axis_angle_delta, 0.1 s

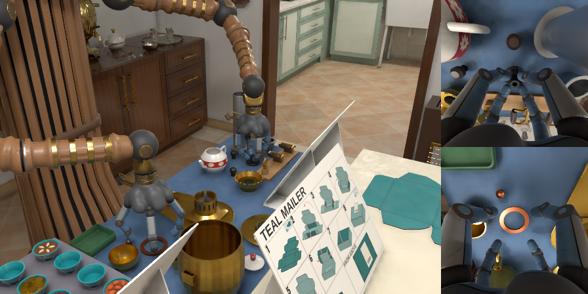R 589 -211 749, 0 0 -100, 72 70 0, 100, tips 0 -60 179, 59 0 178, 0 60 179, -59 0 179. L 581 383 736, 1 0 -100, -76 65 0, 27, tips 0 23 179, 24 0 179, 0 -24 179, -24 0 179. Base. Camera 1297 -897 1504, -50 74 -45, 83 55 -2

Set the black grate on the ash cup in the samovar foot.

right gripper: 10.0; thumb: 0.0 0.0 0.0; index: 0.0 0.0 0.0; middle: 0.0 0.0 0.0; ring: 0.0 0.0 0.0
left position: 0.0 0.0 0.0; gripper: 1.8; thumb: 0.0 -0.5 0.0; index: -0.6 0.0 0.0; middle: 0.0 0.6 0.0; ring: 0.6 0.0 0.0
base: 0.0 0.0 0.0
